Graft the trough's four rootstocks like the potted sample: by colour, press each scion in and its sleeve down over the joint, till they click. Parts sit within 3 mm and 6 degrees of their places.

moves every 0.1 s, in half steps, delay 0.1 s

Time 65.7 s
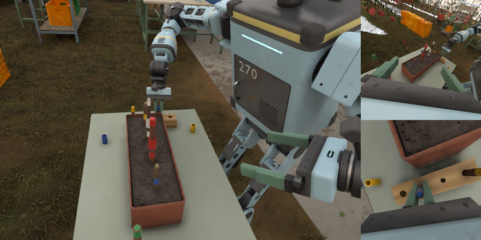C536 R486654477504593463400500491013e503558558 L540567331428535559563500577110e636597319

R500456500
R502442499
R501436497
R499436494
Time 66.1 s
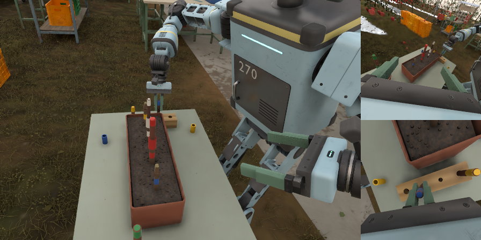C536 R486643477503593463400500491013e507554562 L540567331428535559563500577110e636597319

R499438487
R500440482
R501438469500504500500
R501440455500512500500
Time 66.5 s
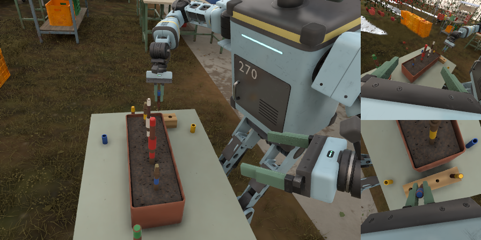C536 R486630474503593464400500492013e508552563 L540567331428535559563500577110e636597319

R501442436500520500500
R499444419500528500500
R500450410500532500500e429498434
R501456409500534500500
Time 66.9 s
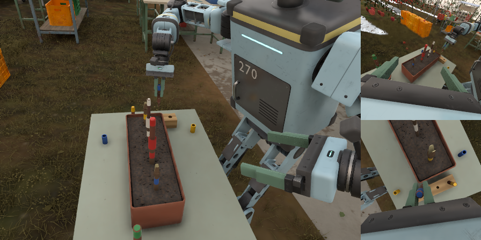C536 R486617459497593463400500509013e496552552 L540567331428535559563500577110e636597319

R504462414500536500500
R507464417500536500500
R512470422500536500500
R515472424500536500500
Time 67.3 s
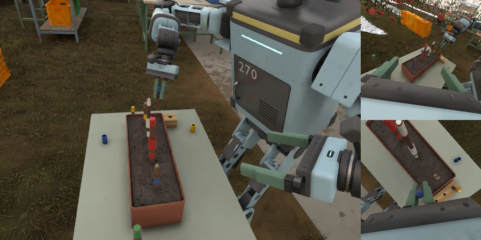C536 R488608440488593466406500535013e482552533 L540567331428535559563500577110e636597319

R517474428500538500500e458488396
R520478431500536500500e468486394
R523480432501536502500e475490390
R527480430500536500500e482492387
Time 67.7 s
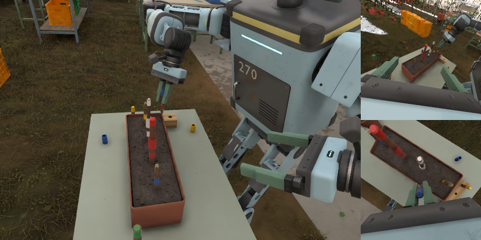C536 R492603424479593471419500559013e474550509 L540567331428535559563500577110e636596319

R529482429500536500500e490492385
R531482430500536500500e499492385
R534484431498536501500e507490388
R533486429498536501500
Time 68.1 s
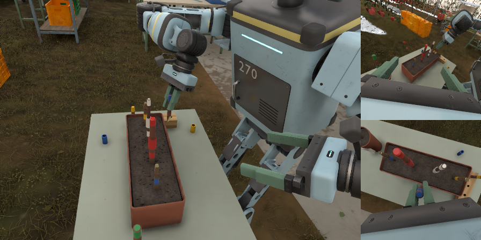C536 R499599409471593478438500579013e474548484 L540567331428535559563500577110e636597319

R530486426500536500500
R530486422500536500500
R525488417500536500500
R518490412500534500500
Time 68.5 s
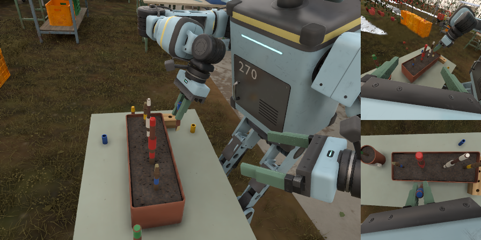C536 R505596392466593486463500593013e481547460 L540567331428535559563500577110e636597319

R502496406500532500500
R486502405498530501500
R470510417498524501500
R460518435498516501500
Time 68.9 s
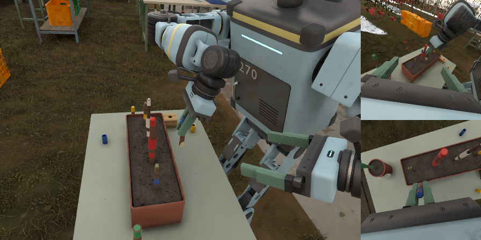C536 R505596371464593495486500599013e492547442 L540567331428535559563500577110e636597319

R462518461
R468516484
hold
R494504501
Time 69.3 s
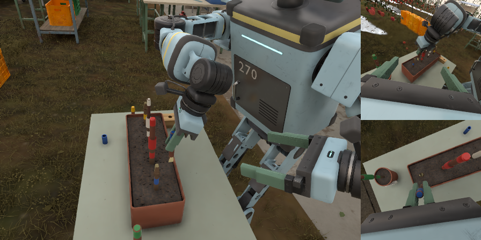C536 R498599364463593497491500600013e494548440 L540567331428535559563500577110e636597319

R498500501500500500500
hold
R498500501
R489502501
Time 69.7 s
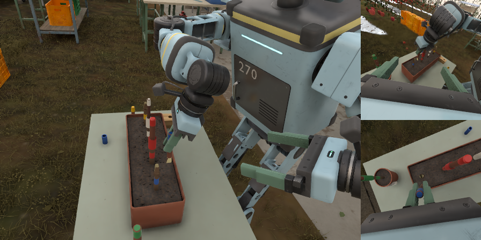C536 R498599364463593496491500600013e494548440 L540567331428535559563500577110e636597319

R479506499
R467512496
R463518495
R472526498
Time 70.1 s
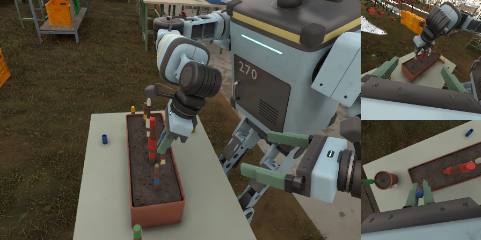C536 R491602364463593497491500600013e493549441 L540567331428535559563500577110e636597319

R488532499500500500500
R500530500
R503524501
R502518499
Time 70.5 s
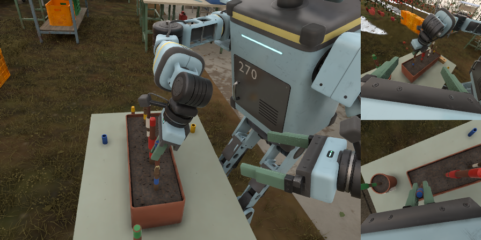C536 R490608364463593497491500600013e493553441 L540567331428535559563500577110e636597319

R501516497
R501518497
R501524497
R501528497
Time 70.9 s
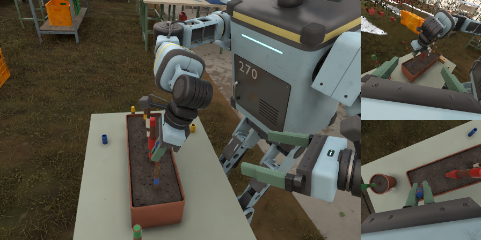C536 R490608364462593497491500600013e493553441 L540567332428535559563500577110e636597319

R501532497
hold
hold
hold
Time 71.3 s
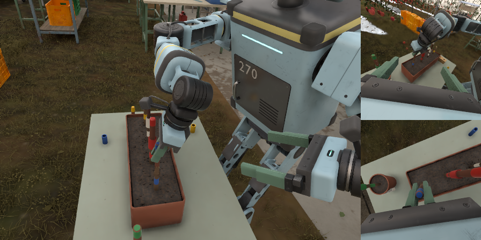C536 R490609364462593497491500600013e493554441 L540567332428535559563500577110e636597319

hold
R501514497
R501506497501500497521
R501504497
hold
R500496500
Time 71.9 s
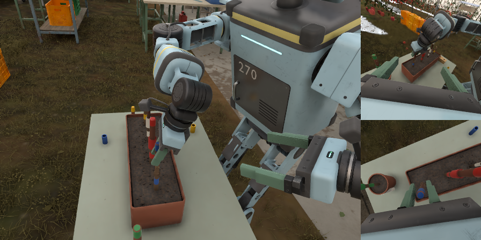C536 R490610363463593497491499600034e493554441 L540567331428535559563499577110e636597319

R500498500
hold
hold
R504488500
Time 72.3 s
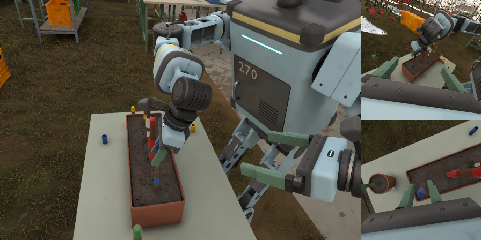C536 R490609363463593497491500600034e493554441 L540567331428535559563500577110e636597319

R512472501
R521446503
R524426509500498500500
R511418528500494500500
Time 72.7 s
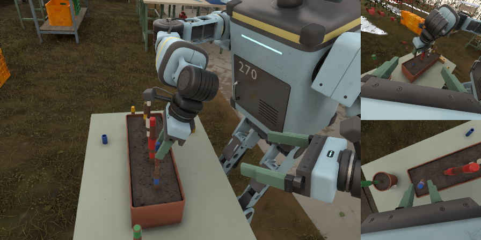C536 R494598364463593497491500600034e493548441 L540567331428535559563500577110e636597319

R493426550500490500503
R466456569498482501500
R443488580498476501503
R433510582500472500500
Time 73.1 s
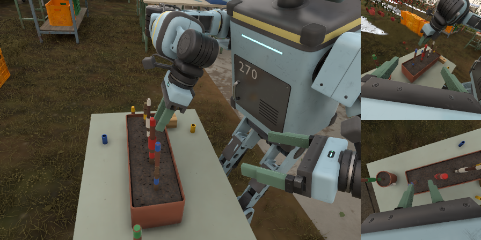C536 R487588378463593491478501598038e483543457 L540567331428535559563500577110e636597319

R434518580500470500500
R434524580498466501500e462512617
R437530578498464501500e473514617
R439536577499464503503
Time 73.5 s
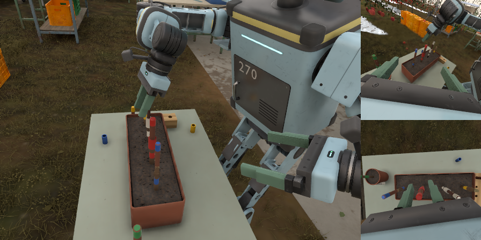C536 R473592396466592481454501589038e474546482 L540567331427535559563500577110e636597319

R445542570498464501500
R447546567498464501500
R448548564499464503500
R448552564499462503500
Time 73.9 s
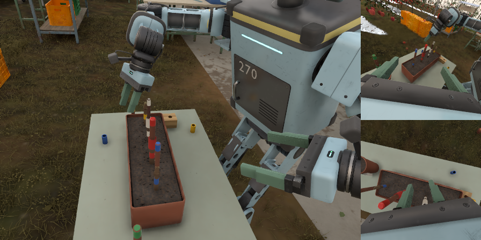C536 R461602411471591471431501573041e474552504 L540567331428535559563500577110e636597319

R450556563496462502503
R450562563496464502500e519520573
R452566562498464501500
R451568561498462501500
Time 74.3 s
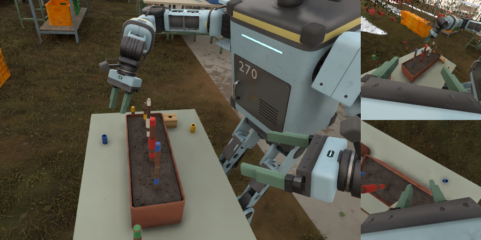C536 R449615425480591463414501551044e477557520 L540567331427535559563500577110e636596319

R452572558499464503503
R454578557497466504500
R458582551496470502500
R457584549498472501500
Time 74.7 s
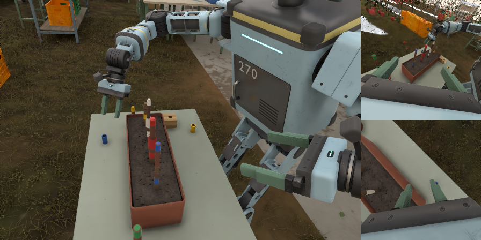C536 R439633437489590458404501528047e481563527 L540567331428535559563500577110e636597319

R459586544499474503500
R470588530499482503500
R479584516499490503500
R488562503
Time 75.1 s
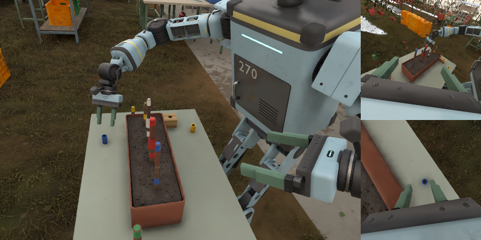C536 R432652444494589456401500514047e482573523 L540567331428535559563500577110e636596319

R496538495e497514479
R500518496
hold
R500500500
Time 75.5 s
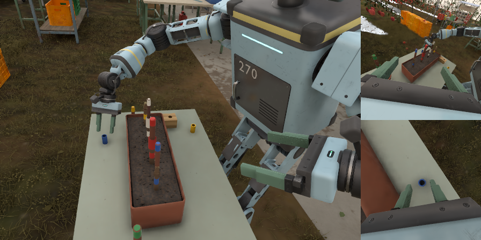C536 R431657443493589456401500514047e482575520 L540567331428535559563500577110e636596319

hold
R499500498
R498508492
R496518486500500500495
R494534487
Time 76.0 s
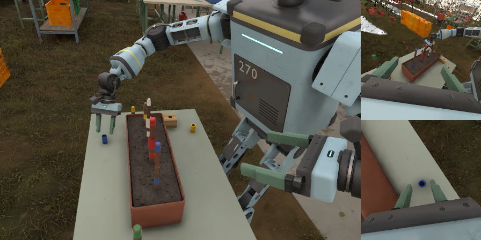C536 R431659442494589456401500514043e481576518 L540567331428535559563500577110e636596319

R496544491500500500496
R498542496
R499530498500500500500
R500516500
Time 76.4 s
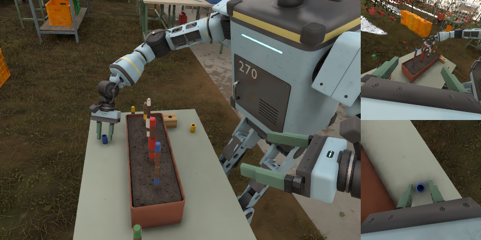C536 R430667440494589456401500513039e482581513 L540567331428535559563500577110e636596319

hold
hold
R500498500500500500491
hold
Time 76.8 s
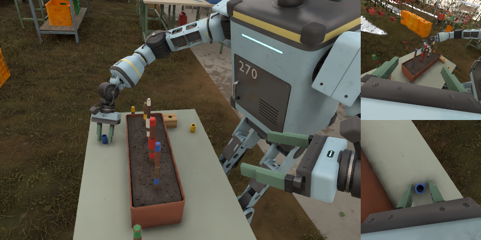C536 R430668441494589456401500513030e482582513 L540567331428535559563500577110e636596319

hold
hold
R500500500500500500480
hold
hold
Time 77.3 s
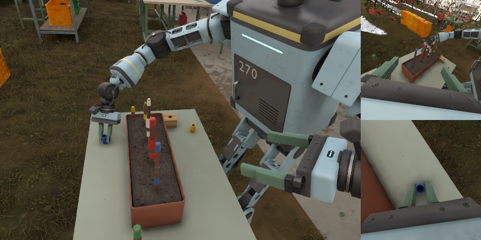C536 R431667441494589456401500513021e482581513 L540567331428535559563500577110e636596319

hold
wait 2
R500488500
R499470498
R502442495
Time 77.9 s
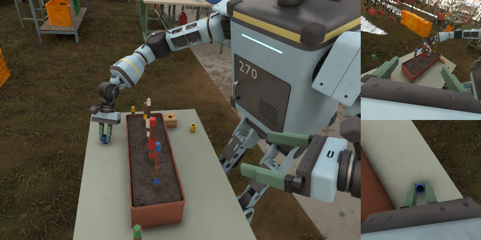C536 R430666441494589456401500513021e482580514 L540567331428535559563499577110e636596319

R510418489
R517404481502504499500
R528402469502510499500
R535406461500514500500
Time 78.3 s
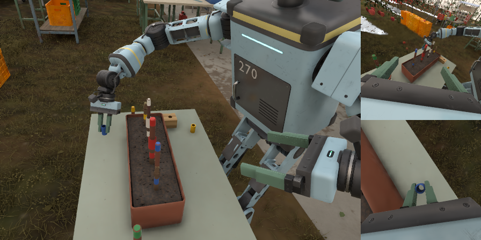C536 R433647437493590456401500516021e480569520 L540567331428535559563500577110e636596319

R539410455500516500500
R544414453499518498500e490456498
R550416452499520498500
R558420453502522499500
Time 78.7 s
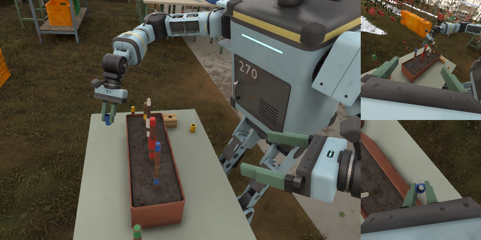C536 R442628428487589457404500529021e478560521 L540567331428535559563500577110e636596319

R561424451502522499500
R564428452500524500500
R568432452500524500500
R570434452500526500500
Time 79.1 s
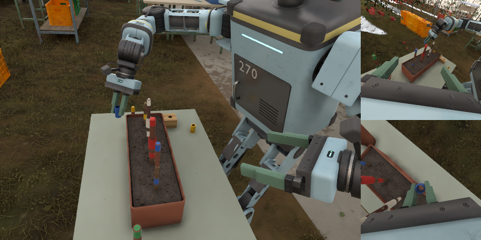C536 R456611417479589460411499545021e476554515 L540567331428535559563499577110e636596319

R571436453499526498500
R575436452499524498500e488464433
R576440451502524499500
R576442449502526499500
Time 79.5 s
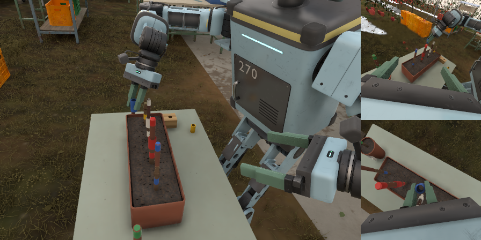C536 R473597407473589464420500561021e473547500 L540567331428535559563499577110e636597319

R573444444500524500500
R571452436500522500500
R566460429500522500500
R558474417500520500500e528472385
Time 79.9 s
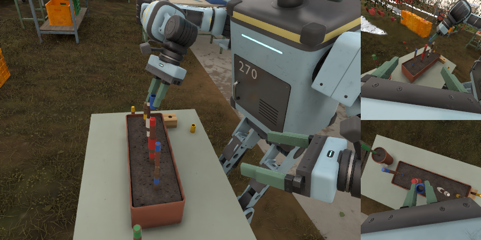C536 R489585394467590470433500574021e475540477 L540567331428535559563500577110e636597319

R546492410500518500500e537482390
R528510409500514500500
R507518417498508501500
R492524444497504499500
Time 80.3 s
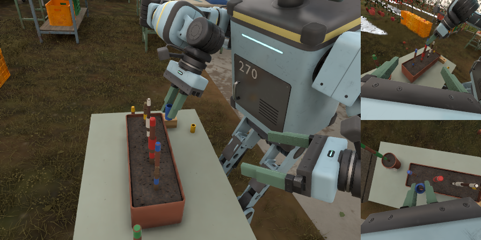C536 R498584375463590475443499582021e484539456 L540567331428535559563500577110e636596319

R485516472
R487510491500500500500
hold
hold
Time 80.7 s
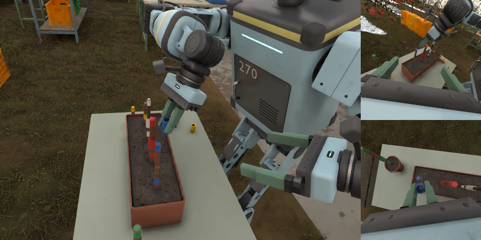C536 R495587369463590475444500583021e485540454 L540567331428535559563500577110e636596319

hold
R495502494
R489506485
R483510477498500501500
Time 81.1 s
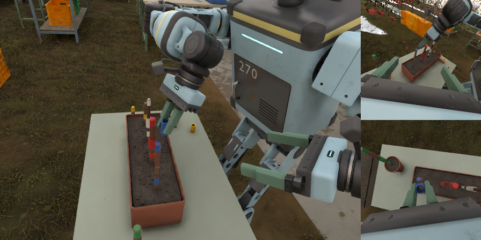C536 R494588367463590475444500583021e485541453 L540567331428535559563500577110e636596319

R480514472
R486518480
R494518492
hold
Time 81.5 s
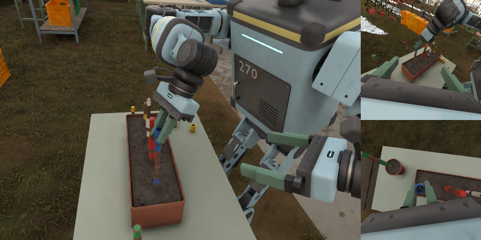C536 R491592363463589474444500583021e486543451 L540567331428535559563499577110e636596319

R501502502
hold
hold
R499502498
hold
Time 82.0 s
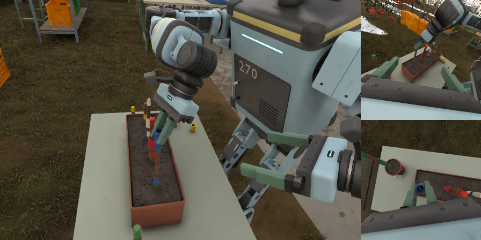C536 R491592363463589474444500583021e486543451 L540567331428535559563500577110e636596319

R500502500
hold
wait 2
R500510500
R500526500
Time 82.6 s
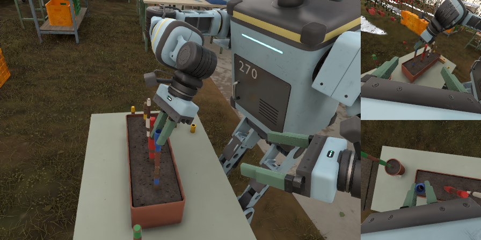C536 R491592363463589474444500583021e486544451 L540567331428535559563500577110e636596319

R500552500
R500582500
R500610500
R500584496
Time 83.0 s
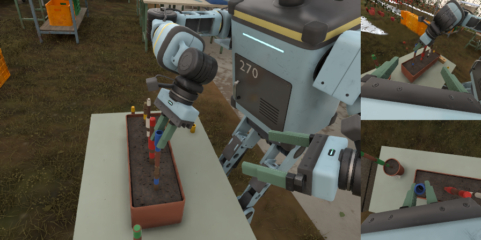C536 R491604363463589475444500583021e486551450 L540568332428535559563499577110e636597319

R502566499
R502566499
R501554497
R501536497
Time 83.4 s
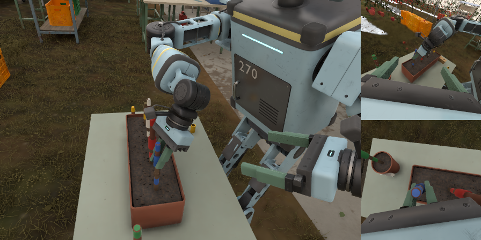C536 R491618363462589474444500583021e487558450 L540567331428535559563500577110e636596319

R502518499
hold
hold
hold
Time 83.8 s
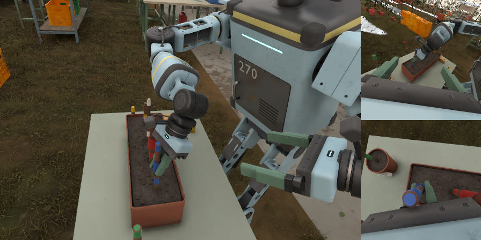C536 R491621363463589474443500582021e488560450 L540567331428535559563500577110e636596319

R502504499
R500510500
R500516500
R500516500
R500514500
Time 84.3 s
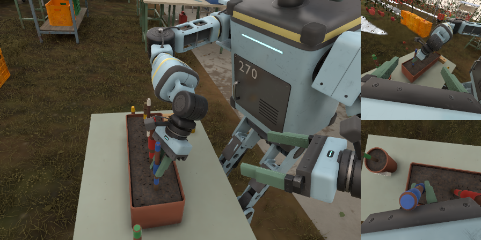C536 R491623363463589474443500582021e488561450 L540567331428535559563500577110e636596319

R500520500e502502495
Re502502495
hold
hold
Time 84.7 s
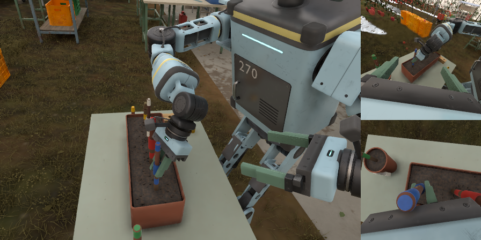C536 R491623363463589474443500582021e488560450 L540567332428535559563500577110e636597319

R500512500
R500506500500500500517
R502504499
hold
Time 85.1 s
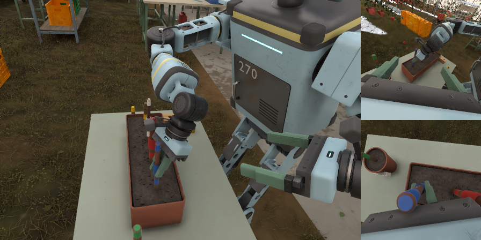C536 R491624363463589474443500582035e488560450 L540567331428535559563499577110e636597319

R497498499
hold
hold
hold
R504490503
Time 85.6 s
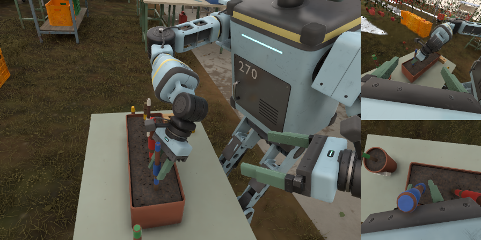C536 R491624363463589474443500582038e488560450 L540567331428535559563500577110e636596319

R511474508
R521450517
R530432526
R533424542
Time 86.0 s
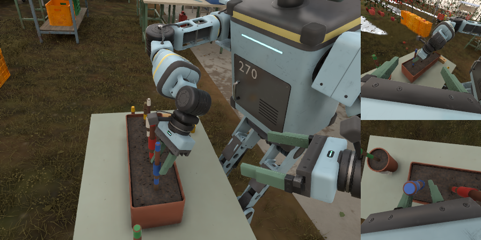C536 R494616366463589474443500582038e486555452 L540567331428535559563500577110e636596319

R531428561502496499500
R523446582502490499500
R513470598502484499500
R504490607504480498500e464484597
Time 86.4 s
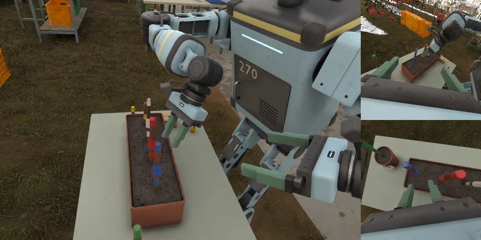C536 R500602381464589472439500579038e479548465 L540567331428535559563500577110e636597319

R497500607504476498500
R490508606504474498500
R481510606504472498500
R471512604504470498500e494500638
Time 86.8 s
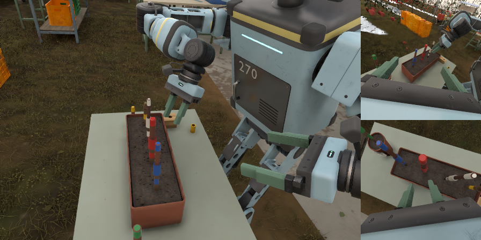C536 R499602404470590468426499567038e473547491 L540567331428535559563500577110e636597319

R467514599504470498503e506498641
R459514597504470498500e521500645
R454512595504468498500e536500642
R450516592503468496500e547502633
